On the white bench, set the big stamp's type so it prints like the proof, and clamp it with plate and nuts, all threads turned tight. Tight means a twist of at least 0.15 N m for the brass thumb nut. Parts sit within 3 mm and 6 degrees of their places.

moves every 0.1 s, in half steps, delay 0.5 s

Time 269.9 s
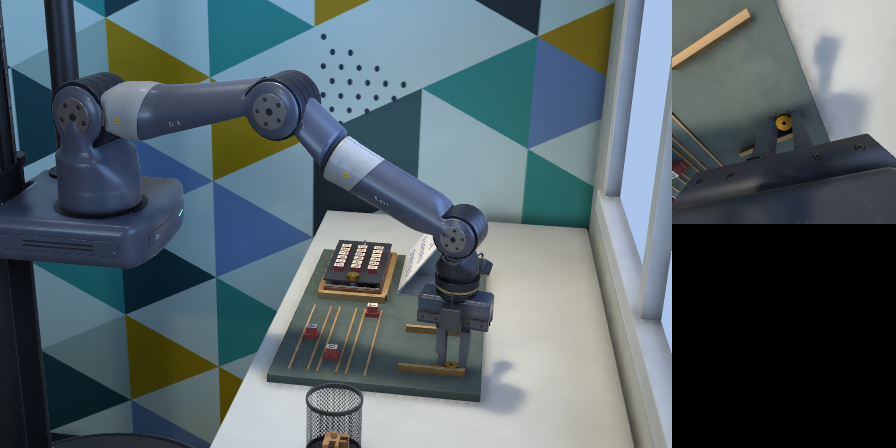C521 R551694595500600501596500471021e482596624

R497430511500484500500
R490412527500468500500
R479416558500454500500
R470436591500446500500
R464458614500440500500
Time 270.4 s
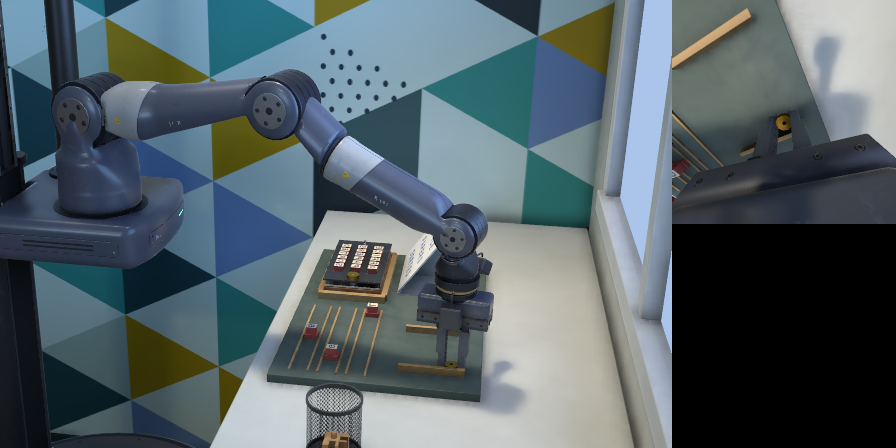C521 R550693595500600501596500471020e482595624

R462476619500440500500
R459490619501440501500
R460496618501440501500
R460498621500440500500
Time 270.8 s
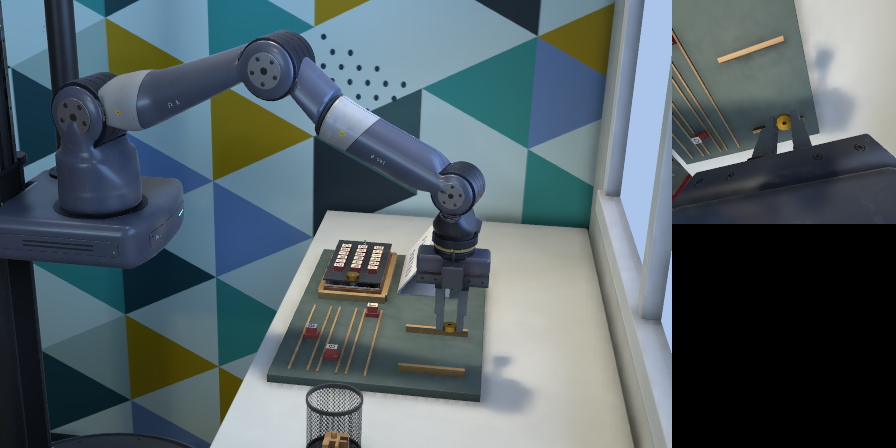C521 R548677601500600500600500492020e479578628

R460498621500442500500
R462498619500442500500
R462500619501440501500
R460500618501442501500
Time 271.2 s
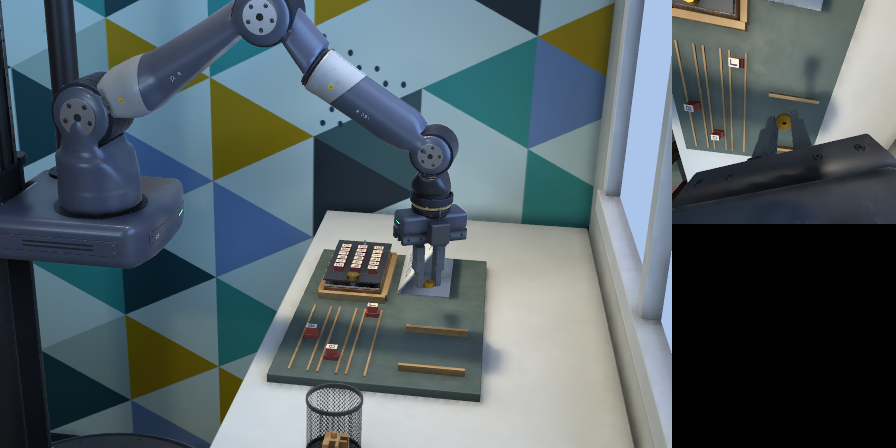C521 R541671627500600500593500537020e475562642

R459498619501442499500
R459498619501440499500
R460498618501442501500
R466498606501448501500
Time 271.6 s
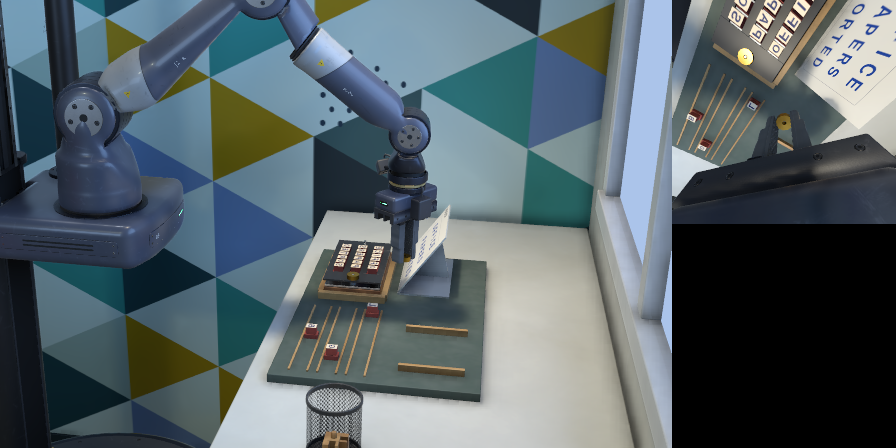C521 R532671653500600499567501574020e472554656

R468498592501454501500
R475500565500466500500
R483502543501478499500
R492506520503488500500
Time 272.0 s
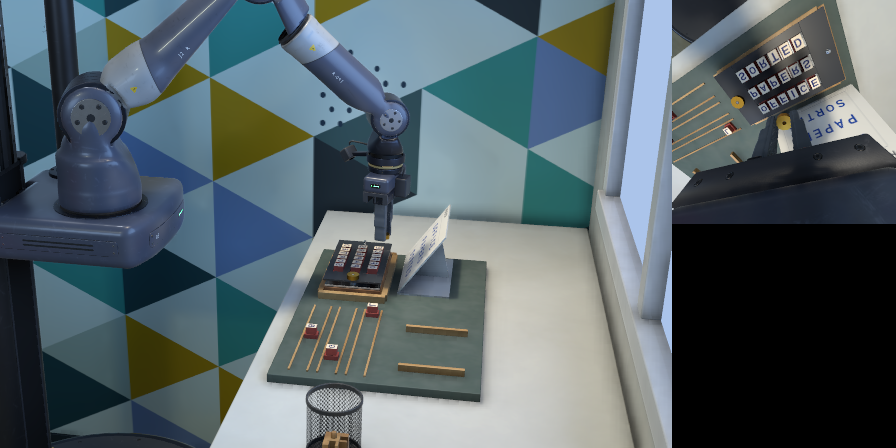C521 R524671680500600499528501596020e468550671

R497508506
R499508499
R500504497
R499502496
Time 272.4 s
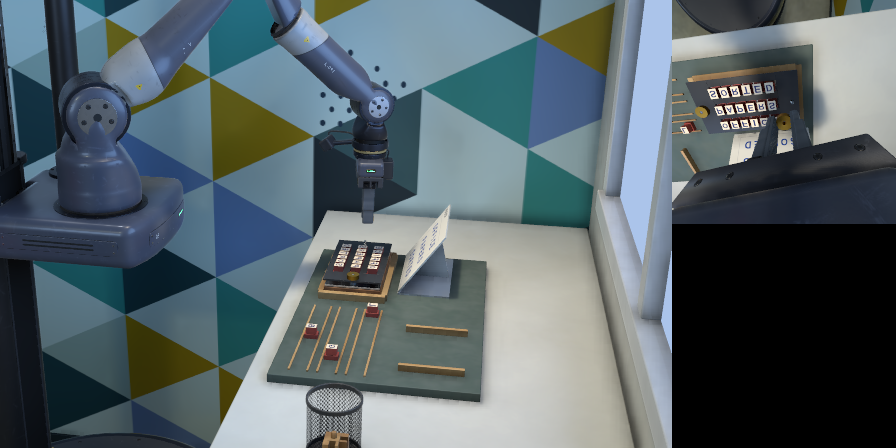C521 R518671700500600499493501600020e464550682

hold
hold
R499498499
hold
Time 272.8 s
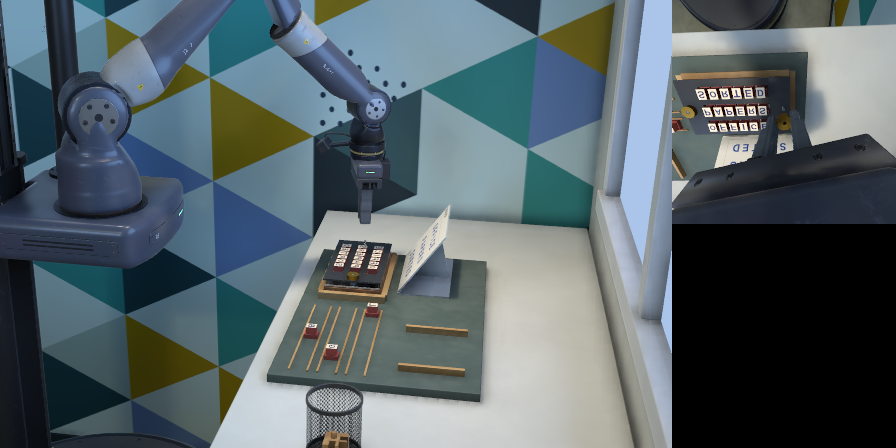C521 R517673703499600500488500599020e465551684

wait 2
R500512497
R503526497499500499500
R503534497
R499532499
R497524497
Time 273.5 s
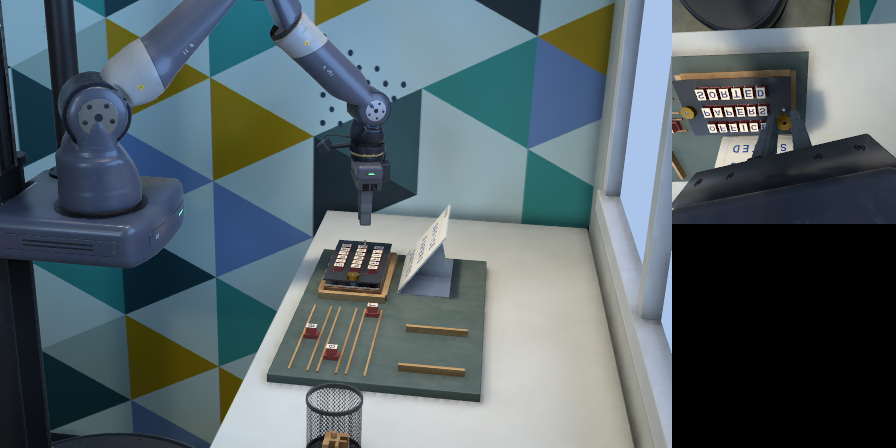C521 R517674703499600500488500599020e465551684

R499510499
R499502499
hold
hold
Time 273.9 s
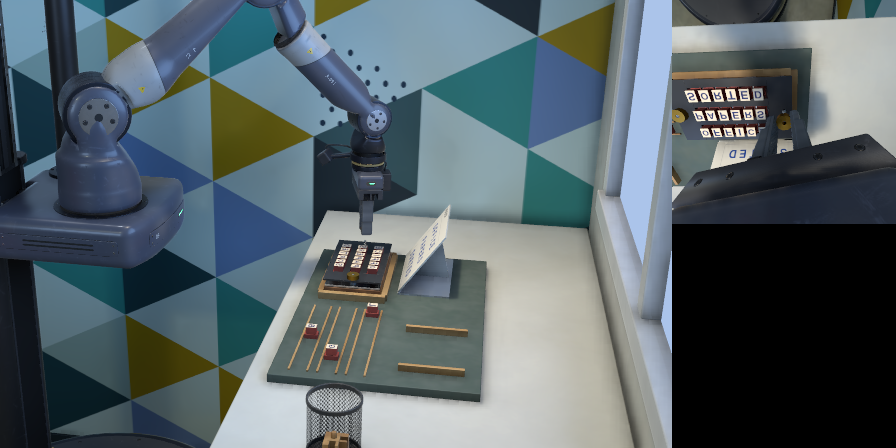C521 R517680703500600499488501599020e467555685

hold
hold
hold
hold
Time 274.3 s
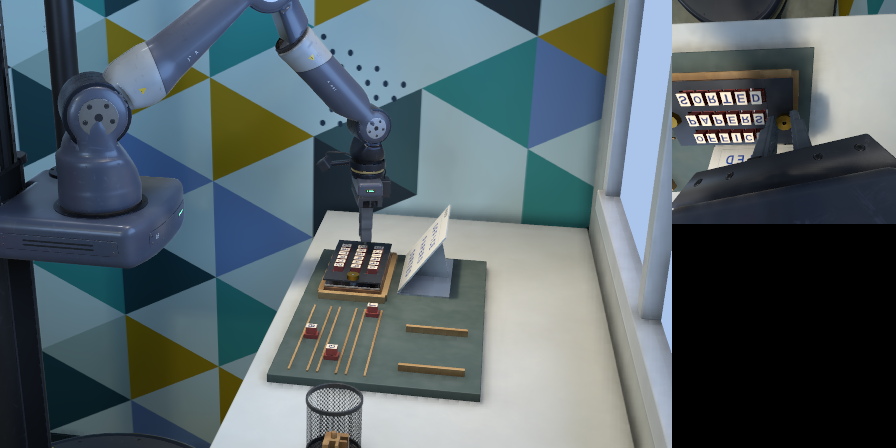C521 R517682703500600499488501599020e469557685

R499496496
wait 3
R497502500
R499504501503500500500
R499504501
R499504499
R499504499
R499498499
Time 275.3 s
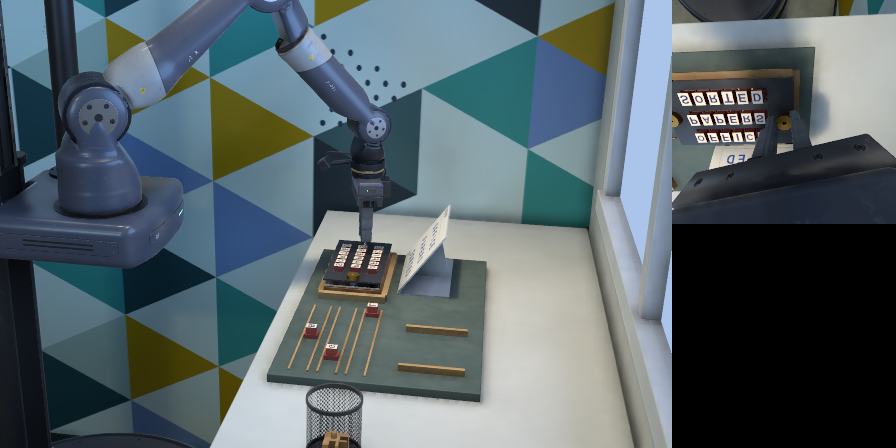C521 R517682702500600499488501599020e469557685

hold
hold
hold
hold
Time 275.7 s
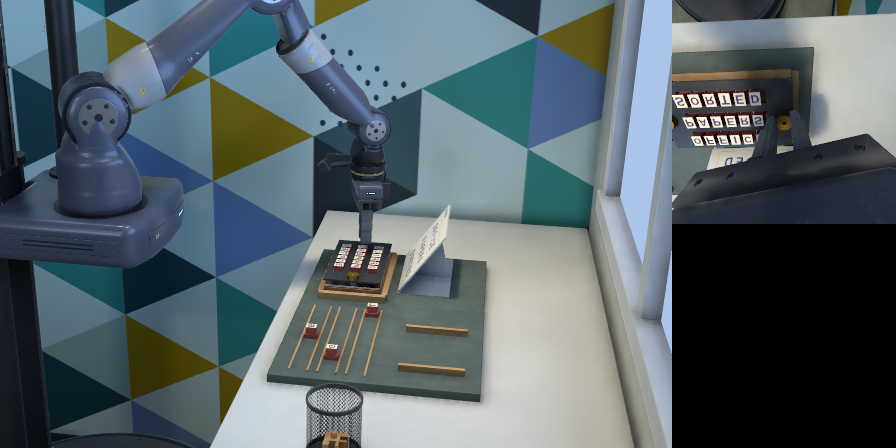C521 R517683703500600500488500599020e469558685

hold
hold
R499500499
hold
R499502499
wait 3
R499502499
hold
hold
R500500500
R500500500
R500502500
hold
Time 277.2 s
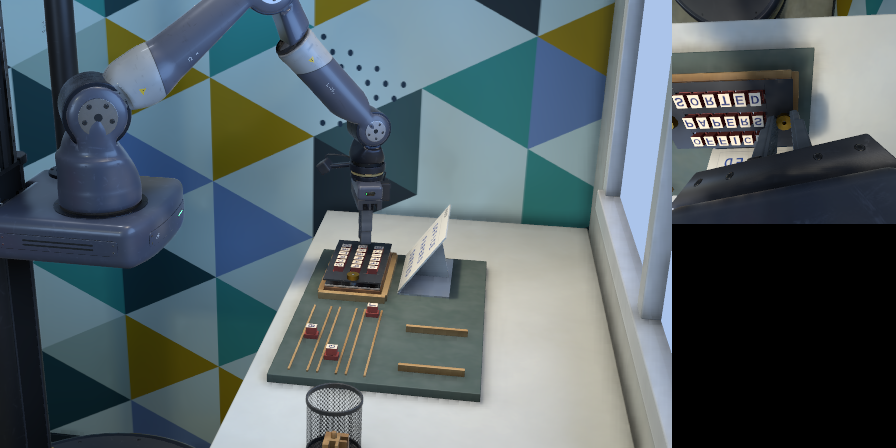C521 R517684703500600500488500599020e469558685

R499502499
R499500499
R499502499500500500500
R499504499
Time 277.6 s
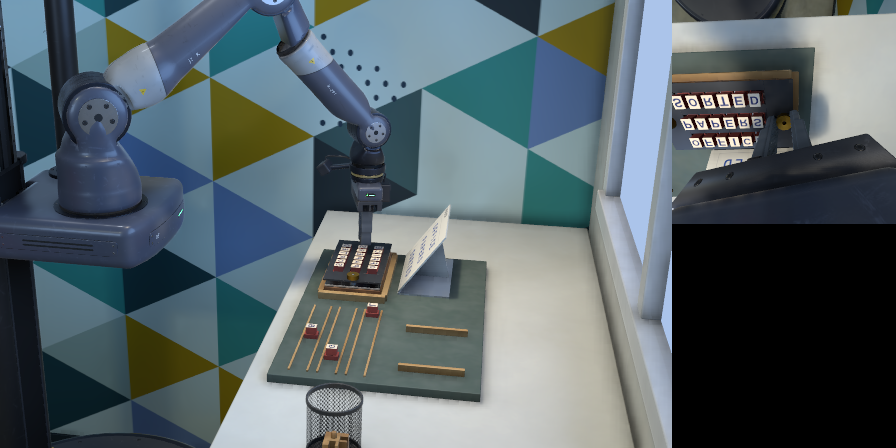C521 R517684703500600500488500599020e470558685

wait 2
R497504497
hold
R497502497
hold
R499498499
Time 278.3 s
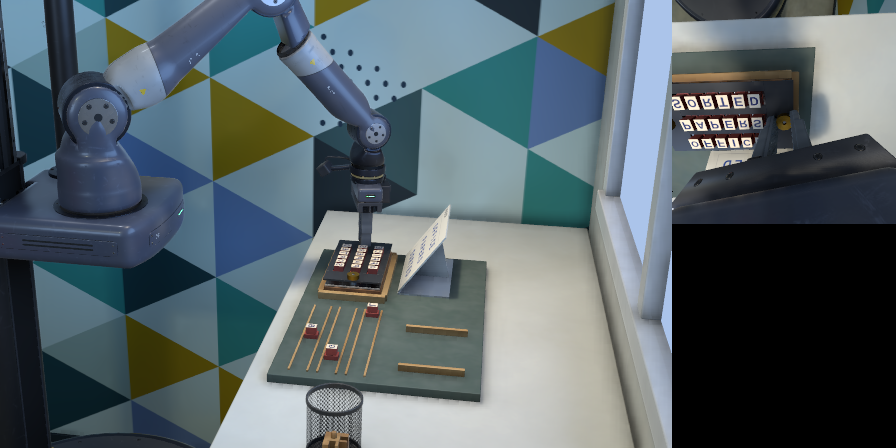C521 R517685703500600500488500599020e470559685

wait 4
R499498499500544500500
R499498499500586500500
R499498499500602500500
R497498497500602500500
R497498497500604500500
R497498497500604500500
R496498496500604500500
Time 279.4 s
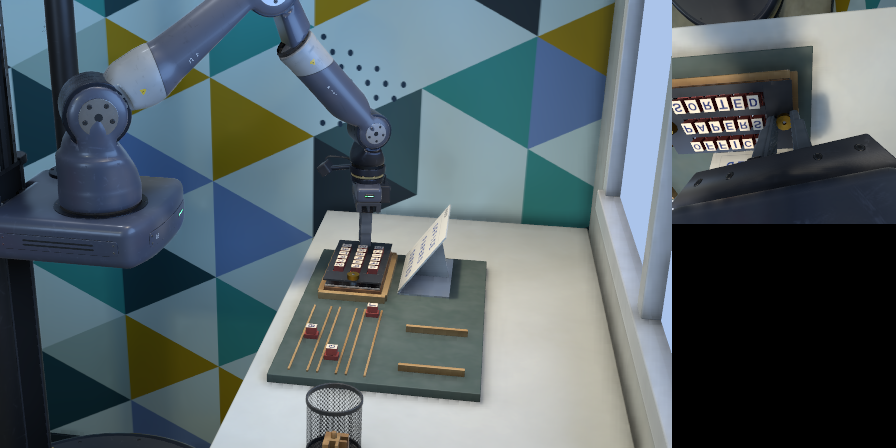C521 R517685703499600500501500600020e470559685

R496498496499604501500
R496498496499602501500
R494498497499604501500
R494498497499602501500
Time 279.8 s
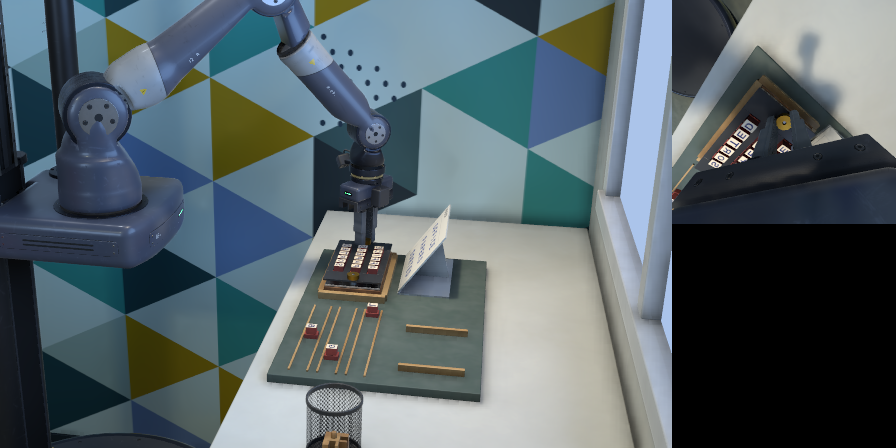C521 R517685703500600501571500571020e470558685

R494498497499604501500
R493498499500604503500
R493498499500602503500
R493498499500604503500
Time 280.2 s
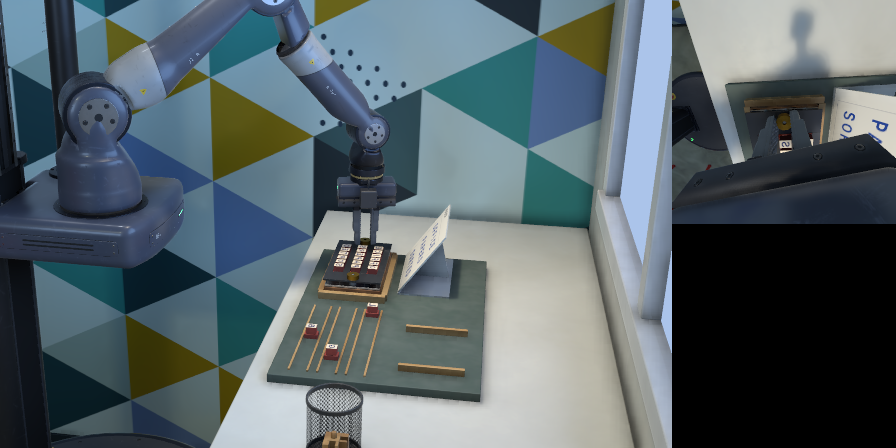C521 R517685703501600501600499500020e470558685

R493498499500604503500
R493498501501604501500
R493498501501602501500
R493498501501604501500
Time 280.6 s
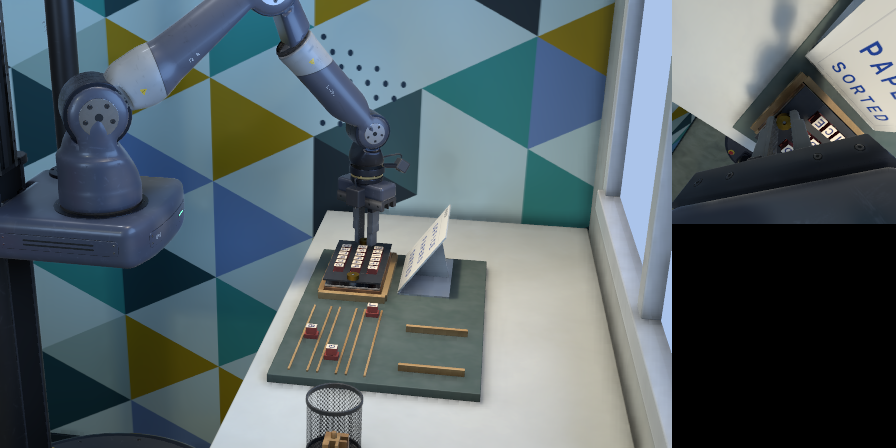C521 R518685703501600500571499430020e470558685

R493498501501604501500
R494498503501602501500
R494498503501604501500
R494498503501604501500
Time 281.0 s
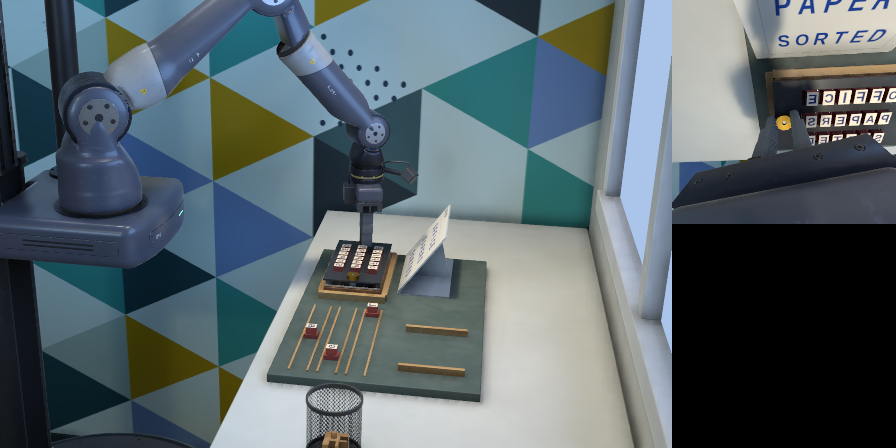C521 R518685703501600499501499400020e470558686

R494498503501602501500
R496498501501604501500
R497498503501604501500
R497498503500604500500
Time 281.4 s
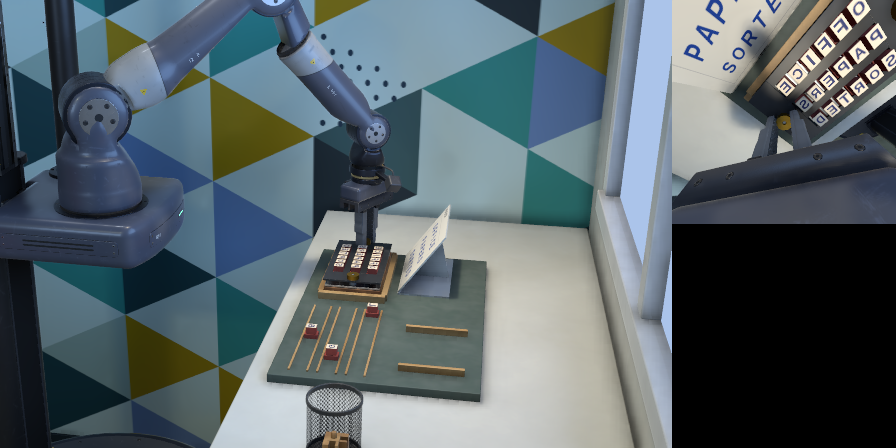C521 R518685702501600499431500428020e470559686

R497498503500602500500
R499498501500602500500
R499498501500596500500
R499498501500560500500
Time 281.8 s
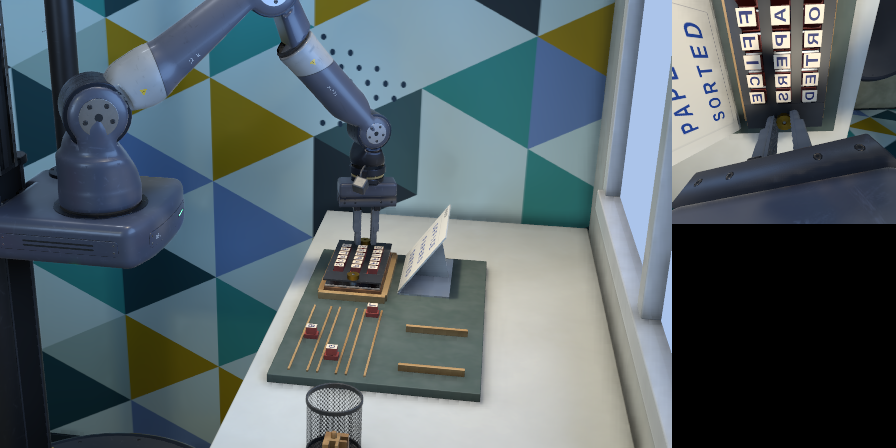C521 R518685702500600499400500498020e470559686

hold
R500498500501504499500
hold
hold
